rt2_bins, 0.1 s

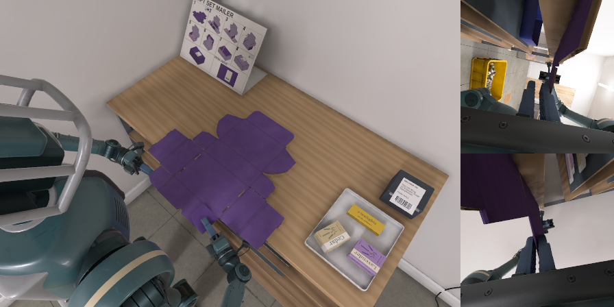R 313 -94 842, 24 97 1, 0 1 -100, 7. L 318 193 821, 23 -95 -19, 0 -20 98, 9. Base. Camera 126 -406 1811, 39 38 -84, 68 -74 -2

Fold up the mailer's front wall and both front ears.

0 128 128 128 128 128 128 255 128 126 134 125 128 128 141 128 128 128
